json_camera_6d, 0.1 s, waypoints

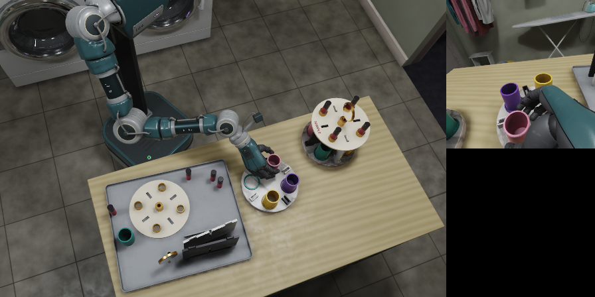R 171 47 1402, 66 20 72, 16 91 -39, 56, tips 15 10 125, 21 80 126, 4 81 126, -12 76 122, -28 81 110. Base. Camera 2175, 7 -41 -91
{"arm": {"position": [0.171, 0.047, 1.402], "rotation": [0.730, -0.375, -0.571, 0.159, 0.906, -0.393], "gripper": 0.056, "thumb": [0.015, 0.010, 0.125], "index": [0.021, 0.080, 0.126], "middle": [0.004, 0.081, 0.126], "ring": [-0.012, 0.076, 0.122], "little": [-0.028, 0.081, 0.110]}, "base": [0.000, 0.000, 0.000]}

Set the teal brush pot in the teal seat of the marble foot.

{"arm": {"position": [0.170, 0.046, 1.402], "rotation": [0.730, -0.375, -0.571, 0.158, 0.906, -0.393], "gripper": 0.060, "thumb": [0.015, 0.009, 0.125], "index": [0.021, 0.084, 0.125], "middle": [0.004, 0.084, 0.126], "ring": [-0.012, 0.083, 0.122], "little": [-0.028, 0.087, 0.109]}, "base": [0.000, 0.000, 0.000]}
